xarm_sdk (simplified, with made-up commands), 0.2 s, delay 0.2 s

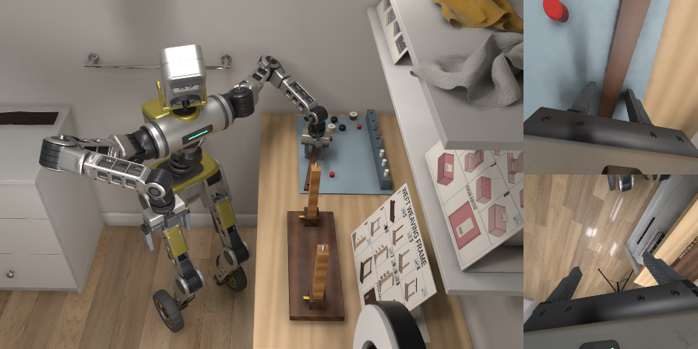R 376 -275 288, 0 0 -100, 0 100 0, 110. L 158 507 23, 0 0 -100, -76 -65 0, 52. Base. Camera 1310 -662 1437, -58 45 -68, 61 79 0
right.set_servo_cartesian([375.7, -275.0, 288.4, -180.0, 0.1, 179.9])
right.set_gripper_position(850)
left.set_servo_cartesian([158.0, 507.1, 23.0, -180.0, -0.2, -49.2])
left.set_gripper_position(405)
base.move(0.0, 0.0, 0.0)

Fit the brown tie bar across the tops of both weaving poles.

right.set_servo_cartesian([375.8, -275.1, 288.4, -180.0, 0.1, 179.9])
left.set_servo_cartesian([157.9, 507.0, 23.2, -180.0, -0.2, -49.2])
left.set_gripper_position(3)
base.move(0.2, 0.0, 0.0)
